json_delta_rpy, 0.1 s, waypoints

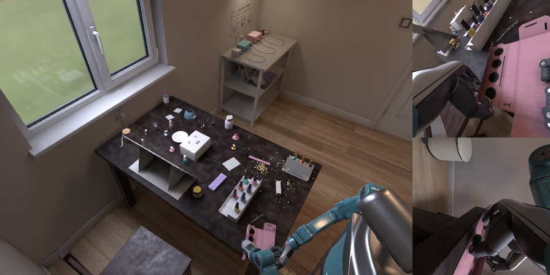R 369 -5 753, 76 14 -63, -18 98 0, 23, tips 16 21 106, 16 74 108, 6 43 74. L 466 33 773, -4 3 -100, -83 56 5, 22, tips 17 -21 106, 17 -72 108, 6 -44 74. Base. Camera 454 541 2058, 31 -64 -71, -90 -44 0

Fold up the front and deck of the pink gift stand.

{"right": {"position": {"x": -1.9, "y": -2.1, "z": -11.2}, "rotation": {"roll": -0.3, "pitch": 0.8, "yaw": -0.1}, "grip": 0.27, "thumb": {"thumb_x": 9.0, "thumb_y": -2.0, "thumb_z": 3.0}, "index": {"index_x": 0.0, "index_y": 0.0, "index_z": 1.0}, "middle": {"middle_x": 0.0, "middle_y": -0.1, "middle_z": 0.0}}, "left": {"position": {"x": -7.2, "y": -1.2, "z": -5.0}, "rotation": {"roll": 0.0, "pitch": 0.1, "yaw": -0.1}, "thumb": {"thumb_x": -0.3, "thumb_y": 0.0, "thumb_z": 0.1}, "index": {"index_x": 0.0, "index_y": 1.7, "index_z": -0.2}, "middle": {"middle_x": 0.0, "middle_y": 0.1, "middle_z": 0.7}}, "base": {"forward": -0.7, "left": 0.3, "turn_left": 0.0}}
